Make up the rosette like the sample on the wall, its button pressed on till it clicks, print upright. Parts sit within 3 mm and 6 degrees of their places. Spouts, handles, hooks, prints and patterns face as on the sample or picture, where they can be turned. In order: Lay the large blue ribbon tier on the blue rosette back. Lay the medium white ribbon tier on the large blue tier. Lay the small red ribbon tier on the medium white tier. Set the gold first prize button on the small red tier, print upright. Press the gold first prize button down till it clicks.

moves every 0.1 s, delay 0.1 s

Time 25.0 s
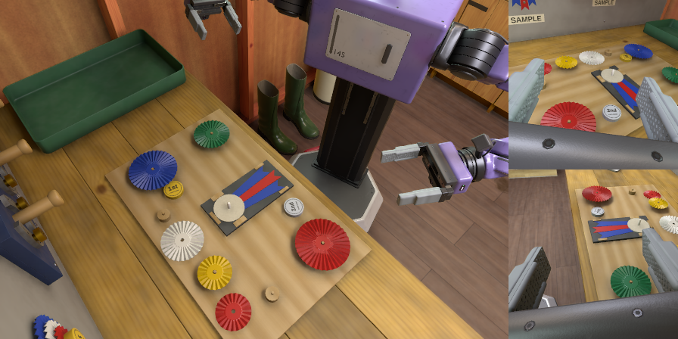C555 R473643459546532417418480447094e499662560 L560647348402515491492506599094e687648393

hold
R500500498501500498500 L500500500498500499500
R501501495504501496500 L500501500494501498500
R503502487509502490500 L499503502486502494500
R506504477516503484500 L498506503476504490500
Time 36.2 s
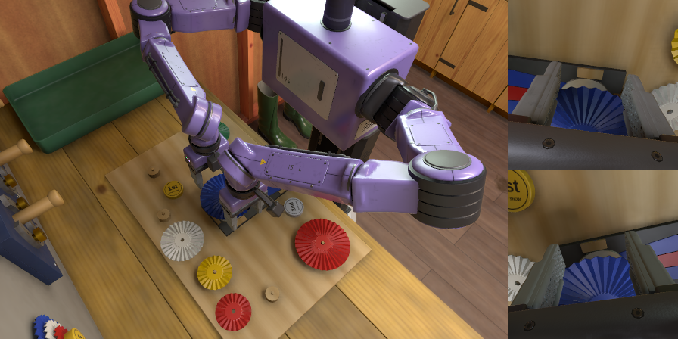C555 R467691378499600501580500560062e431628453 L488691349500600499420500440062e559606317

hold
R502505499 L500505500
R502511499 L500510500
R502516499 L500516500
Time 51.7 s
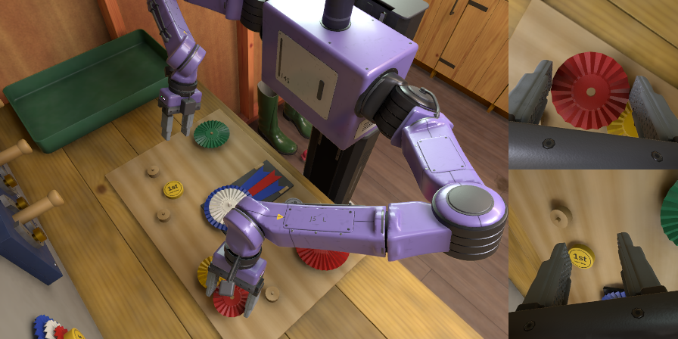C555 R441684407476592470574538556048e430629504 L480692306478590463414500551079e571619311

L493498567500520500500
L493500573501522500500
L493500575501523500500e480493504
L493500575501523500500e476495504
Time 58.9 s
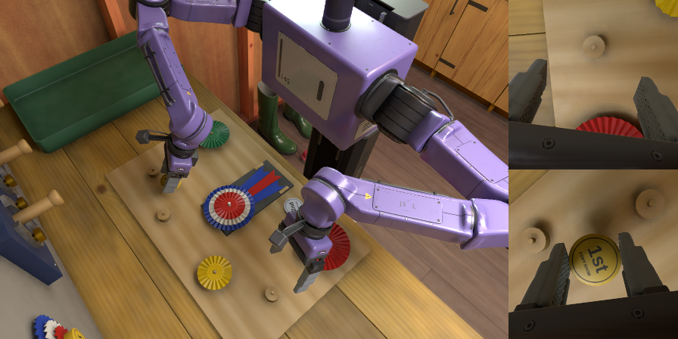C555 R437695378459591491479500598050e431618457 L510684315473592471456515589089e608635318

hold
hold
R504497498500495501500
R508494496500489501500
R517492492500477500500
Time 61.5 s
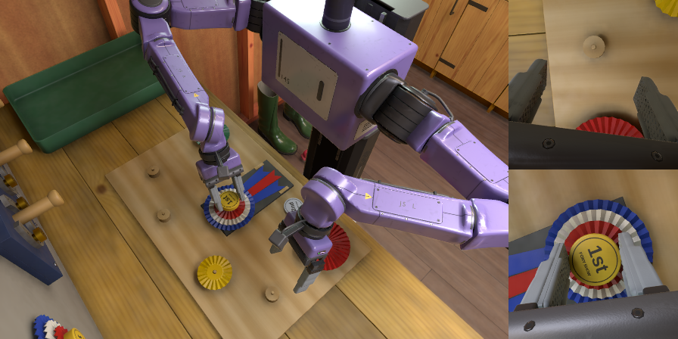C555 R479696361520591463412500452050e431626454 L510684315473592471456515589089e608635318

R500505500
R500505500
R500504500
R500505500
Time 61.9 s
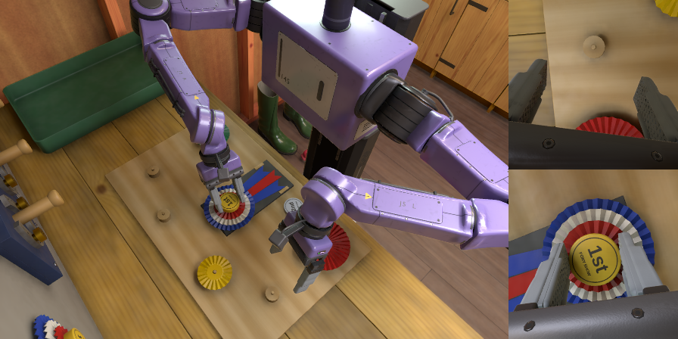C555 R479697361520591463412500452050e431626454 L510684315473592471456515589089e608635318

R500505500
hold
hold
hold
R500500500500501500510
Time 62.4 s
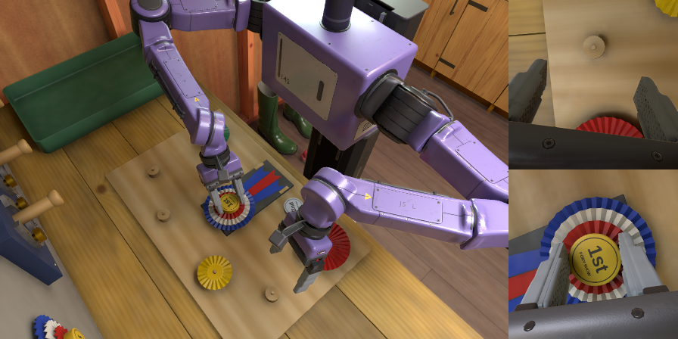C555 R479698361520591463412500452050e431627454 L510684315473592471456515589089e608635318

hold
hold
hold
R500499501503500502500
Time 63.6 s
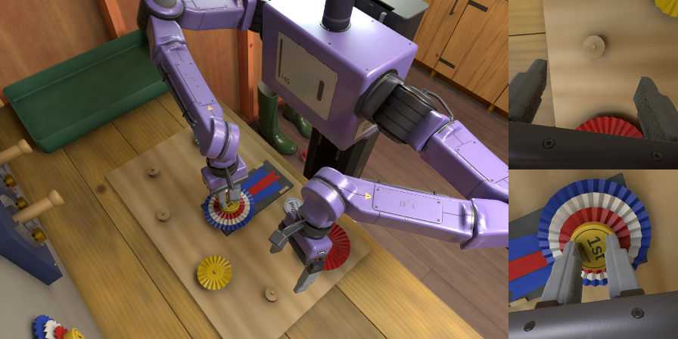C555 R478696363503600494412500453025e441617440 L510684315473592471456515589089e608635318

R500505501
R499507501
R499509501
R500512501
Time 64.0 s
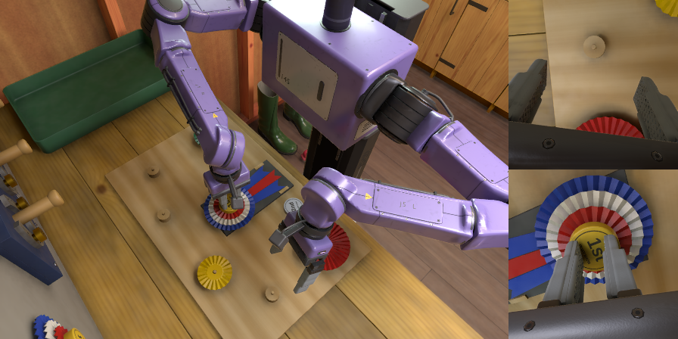C555 R478697363500600500412500453024e444616435 L510684315473592471456515589089e608635318

R500515501
R500517500
R500518500
R500519500
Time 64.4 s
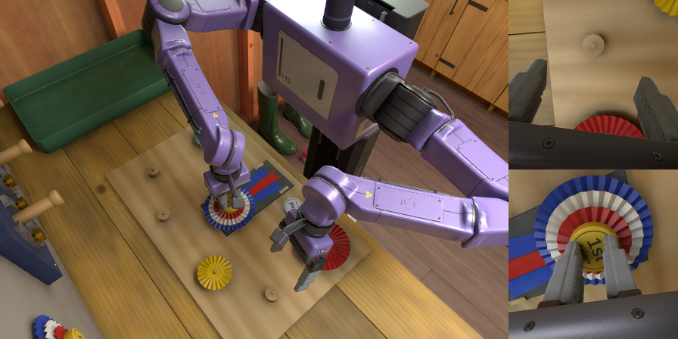C555 R478698363499600499412499453024e444617435 L511684316473592471456515589089e608635318

hold
R500515500
R500510501
R500504501
R500498501
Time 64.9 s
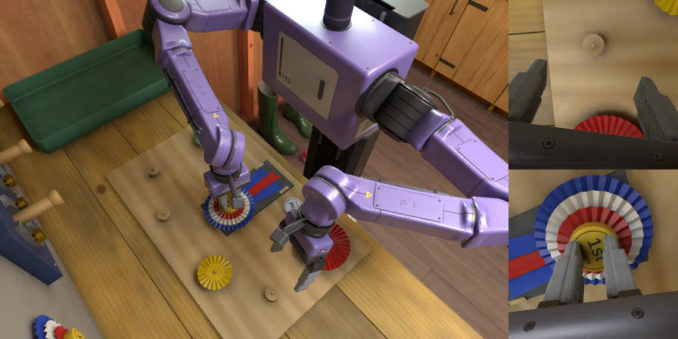C555 R478698363499600500412499453024e444616435 L511684316473592471456515589089e608635318

R500495501
R500495500
R500496500499500500539
hold
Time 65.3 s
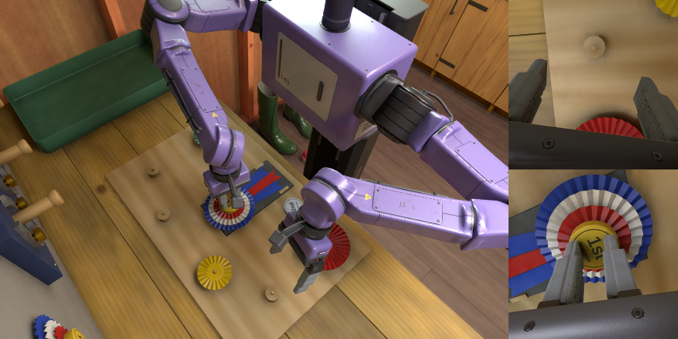C555 R478696363500600500412500453024e444616436 L510684315473592471456515589089e608635318

R500500500500500500500
hold
R500503500
R500507500
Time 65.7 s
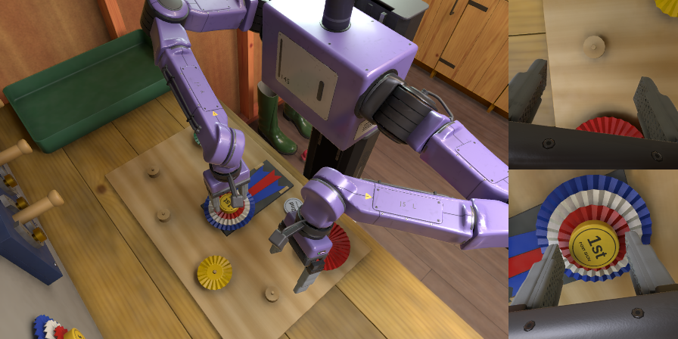C555 R478696363500600500412500453063e444616436 L510684315473592471456515589089e608635318

R500509500
R500509500
R500506500
hold
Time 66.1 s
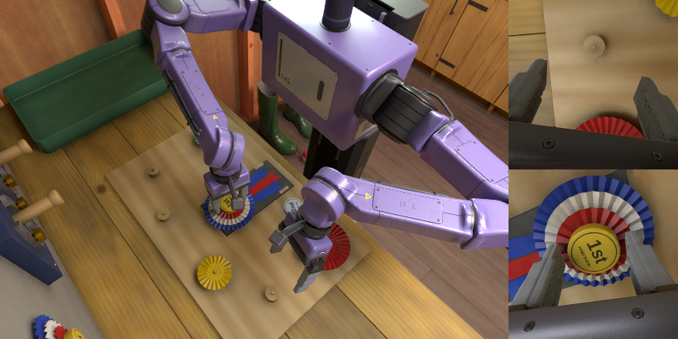C555 R478699363500600500412500453063e444617435 L510684315473592471456515589089e608635318

hold
R500500501500500500483
hold
hold
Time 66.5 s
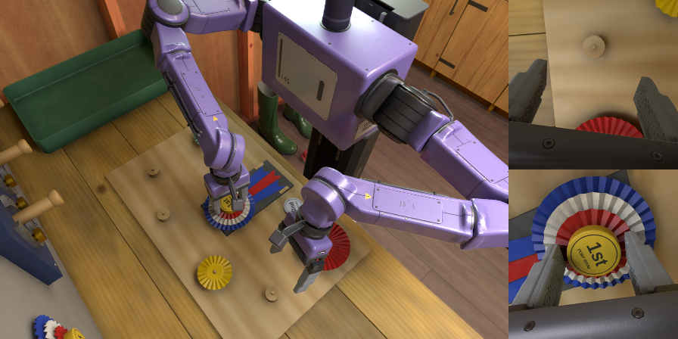C555 R478699363500600500412500453050e444617435 L510684315473592471456515589089e608635318

hold
R500500500500500500494
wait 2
R500498500
R500497501
R501497501
hold
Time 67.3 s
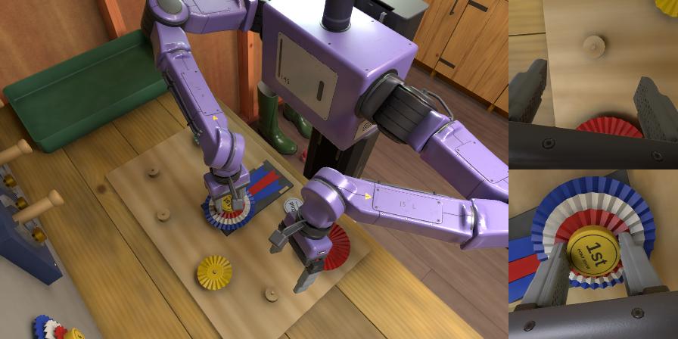C555 R478699364500600500412500453050e444617435 L510684315473592471456515589089e608635318

R500499500
hold
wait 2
R500501500
R500503500500500500516
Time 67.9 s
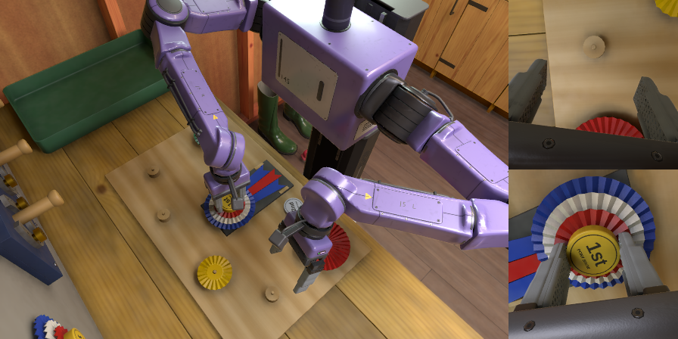C555 R478699364500600500412500453050e444617435 L510684315473592471456515589089e608635318

hold
hold
hold
hold
R500495501
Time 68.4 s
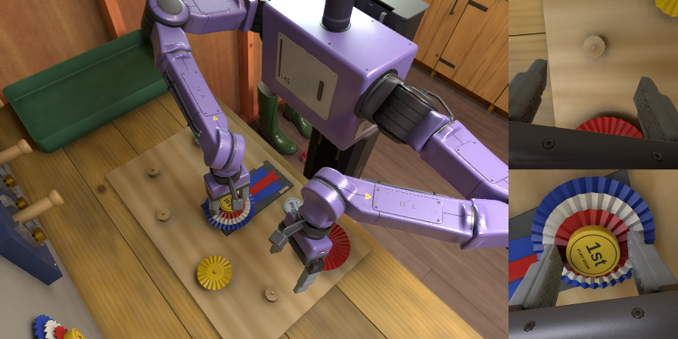C555 R478699363500600500412500453066e444617435 L510684315473592471456515589089e608635318

R500487501
R499472504499500500500
R497458510498500500500
R492449521496500501500
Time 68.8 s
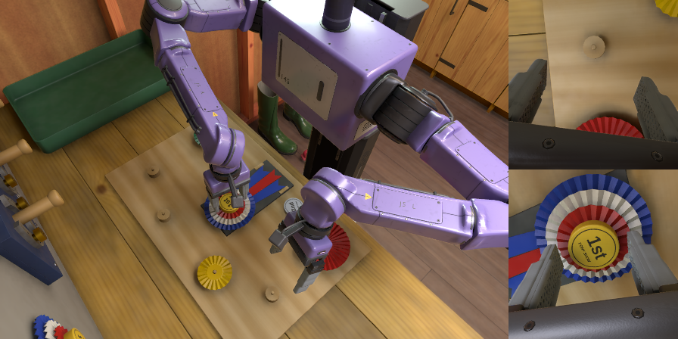C555 R478693364500600499412499453066e443613439 L510684315473592471456515589089e608635318

R488448533494500501500
R484459545492500501500
R482473553491500501503
R480487558490500502500
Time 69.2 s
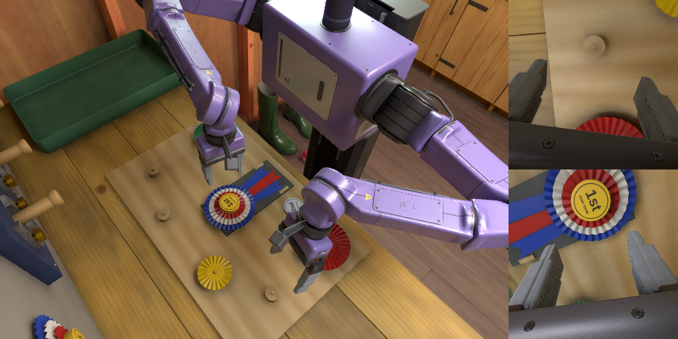C555 R474677376498600491412494453069e437605458 L510684315473592472456515589089e608635318

R479494557490500502500
R481499553491500501500
R484500545493500501500
R489501533495500501500
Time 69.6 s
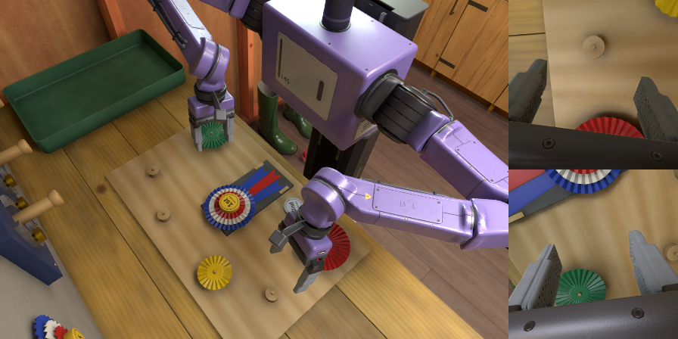C555 R467674396496597478412486454069e432607485 L510684315473592471456515589089e608635318

R494501520497500501500
R497501510
hold
hold
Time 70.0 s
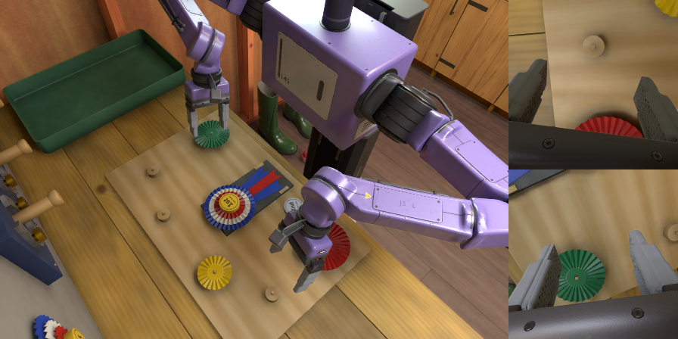C555 R465674403495596474412484455069e433609493 L510684315473592471456515589089e608635318

hold
hold
hold
hold
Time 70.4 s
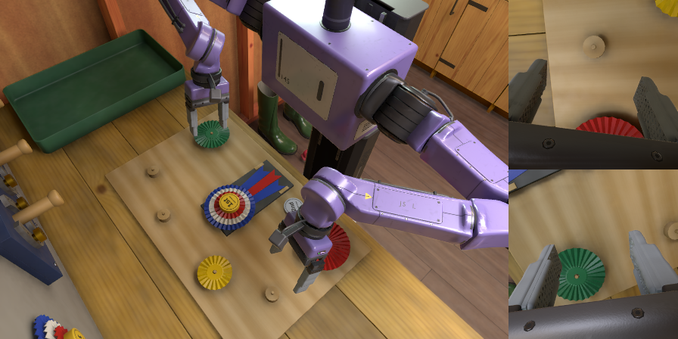C555 R465674403495597474412484455069e433609493 L510684315473592471456515589089e608635318

hold
hold
hold
hold
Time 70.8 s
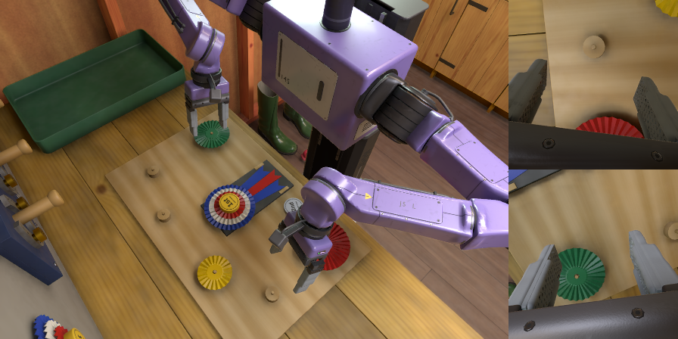C555 R465674403495597474412484455069e433609493 L510684315473592471456515589089e608635318

done
